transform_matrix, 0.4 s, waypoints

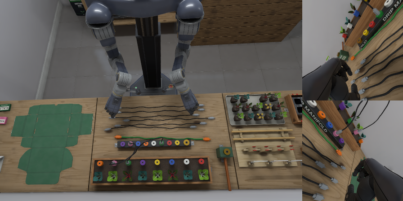R 405 -221 117, -5 -44 -90, 98 -18 3, 13, tips 17 27 107, 18 66 108, 7 43 74, -10 40 66, -21 39 60. L 395 246 96, -2 42 -91, -98 -17 -6, 13, tips 17 -27 106, 17 -67 108, 6 -44 74, -10 -40 66, -21 -39 60. Base. Camera 760 55 1143, -37 -4 -93, 2 100 -5
right matrix: 0.171 0.984 -0.054 0.405 0.880 -0.177 -0.440 -0.221 -0.443 0.028 -0.896 0.117; gripper: 0.013; thumb: 0.017 0.027 0.107; index: 0.018 0.066 0.108; middle: 0.007 0.043 0.074; ring: -0.010 0.040 0.066; little: -0.021 0.039 0.060
left matrix: 0.177 -0.984 -0.020 0.395 -0.894 -0.169 0.415 0.246 -0.412 -0.056 -0.910 0.096; gripper: 0.013; thumb: 0.017 -0.027 0.106; index: 0.017 -0.067 0.108; middle: 0.006 -0.044 0.074; ring: -0.010 -0.040 0.066; little: -0.021 -0.039 0.060
base: 0.000 0.000 0.000

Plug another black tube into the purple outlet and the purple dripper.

right matrix: -0.047 0.997 -0.056 0.354 0.685 -0.008 -0.729 -0.217 -0.727 -0.073 -0.682 0.086; middle: 0.007 0.043 0.075; little: -0.022 0.039 0.059
left matrix: -0.052 -0.997 -0.053 0.354 -0.678 -0.004 0.735 0.328 -0.733 0.074 -0.676 0.086; gripper: 0.014; index: 0.017 -0.068 0.108; middle: 0.006 -0.044 0.075
